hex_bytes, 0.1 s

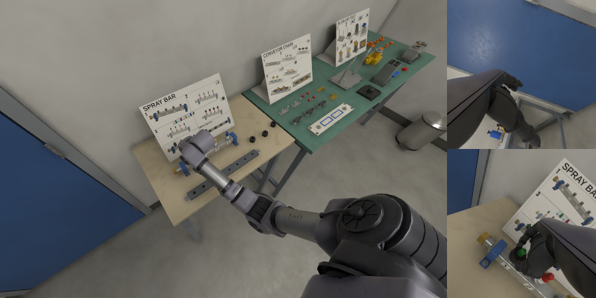R -161 717 440, -1 100 -2, -72 1 70, 11, tips 10 29 123, 22 65 125, 5 44 68, -11 40 60, -27 38 55. L -500 725 -164, -66 72 -18, 66 45 -61, 96, tips 15 12 123, 26 -105 124, 5 -106 125, -16 -106 122, -40 -102 103. Base. Head -53 56. Camera 1655, 0 83 56, 100 0 0

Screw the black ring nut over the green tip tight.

7FF8017F97EE800991FFF8077EC80880780F80780080080080080080080080D7F0800800800800800800000800800800800800800800800800800800800800800800800800800800800
